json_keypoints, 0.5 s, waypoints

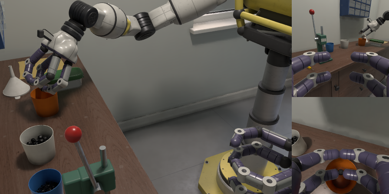R 1069 -244 922, 71 19 -68, 26 -97 0, 0, tips 29 -13 210, 29 9 210, -29 19 210, -29 -17 210. L 726 421 949, 74 -67 -7, -67 -74 0, 50, tips 29 38 212, 29 -38 212, -29 -38 212, -29 37 212. Camera 1163 770 1468, -42 -74 -53, -87 49 0
{"right": {"points": [983.8, -266.4, 1003.7, 1066.2, -234.1, 922.1, 1071.4, -253.4, 922.1], "thumb": [29.5, -13.1, 209.9], "index": [29.5, 9.4, 210.1], "middle": [-29.5, 18.6, 210.2], "ring": [-29.5, -16.9, 210.5]}, "left": {"points": [637.1, 501.0, 957.5, 702.4, 394.8, 948.9, 749.2, 446.4, 948.8], "thumb": [29.5, 37.7, 212.3], "index": [29.5, -37.5, 212.3], "middle": [-29.5, -37.6, 212.5], "ring": [-29.5, 37.3, 212.3]}}

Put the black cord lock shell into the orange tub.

{"right": {"points": [983.8, -266.1, 995.5, 1064.3, -226.0, 914.0, 1073.6, -261.2, 914.0], "thumb": [29.5, -22.9, 210.6], "index": [29.5, 22.7, 210.0], "middle": [-29.5, 23.6, 210.2], "ring": [-29.5, -23.5, 210.5]}, "left": {"points": [637.2, 501.2, 957.3, 702.6, 395.1, 948.7, 749.2, 446.5, 948.6], "thumb": [29.5, 37.7, 212.8], "index": [29.5, -37.6, 212.4], "middle": [-29.5, -37.8, 212.4], "ring": [-29.5, 37.5, 212.4]}}
